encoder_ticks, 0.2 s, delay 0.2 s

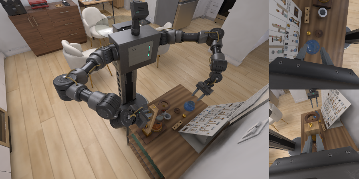R joints 107 50 -100 89 -50 50 -123, 562 -222 361, -6 80 -60, 100 8 0, 14. L joints 108 41 -126 93 -45 28 -124, 566 260 182, -1 -42 -91, -100 3 0, 45. Torso joints 715. Base. Camera 795 -466 953, -54 34 -77, 52 86 2
3267,2619,905,3062,1483,2622,654,14,3278,2515,620,3104,1536,2363,636,45,715,0,0,2048

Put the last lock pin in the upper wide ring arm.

3266,2619,904,3060,1483,2622,652,29,3278,2515,620,3104,1536,2363,636,45,715,0,0,2048
